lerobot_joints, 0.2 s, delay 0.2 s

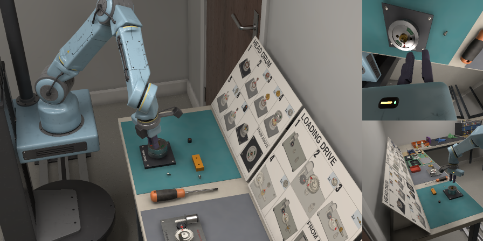R joints 23 36 -54 101 22 75 43, 338 -417 889, 15 5 -99, 38 -93 1, 18. Torso joints 381. Base. Camera 118 -1781 2006, 17 78 -60, 97 -23 -2
{"j1.pos": 22.9, "j2.pos": 35.8, "j3.pos": -54.3, "j4.pos": 100.8, "j5.pos": 21.7, "j6.pos": 75.2, "j7.pos": 43.1, "grip.pos": 25, "t1.pos": 381.4, "forward.pos": 0.0, "left.pos": 0.0, "turn_left.pos": 0.0}

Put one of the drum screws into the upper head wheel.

{"j1.pos": 29.4, "j2.pos": 35.8, "j3.pos": -42.5, "j4.pos": 95.7, "j5.pos": 10.3, "j6.pos": 72.3, "j7.pos": 13.5, "grip.pos": 25, "t1.pos": 381.4, "forward.pos": 0.0, "left.pos": -0.2, "turn_left.pos": 0.0}
